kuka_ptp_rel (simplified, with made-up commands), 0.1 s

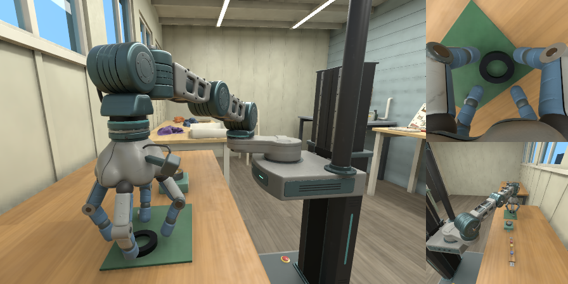R joints 17 -73 68 21 -12 91 68, 507 409 36, 0 0 -100, 100 0 0, 71, tips 0 -45 158, 44 0 158, 0 45 158, -45 0 158. Torso joints 541. Base. Camera 409 724 250, -10 -97 -20, -99 10 -1

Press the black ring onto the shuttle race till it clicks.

PTP_REL {A1 0.30, A2 -0.41, A3 0.96, A4 -0.98, A5 -0.09, A6 0.02, A7 0.20}
GRIP(63.9)
SET_thumb({thumb_x 0.0, thumb_y 6.1, thumb_z 0.0})
SET_index({index_x -6.1, index_y 0.0, index_z 0.1})
SET_middle({middle_x 0.0, middle_y -6.1, middle_z 0.1})
SET_ring({ring_x 6.1, ring_y 0.0, ring_z 0.1})
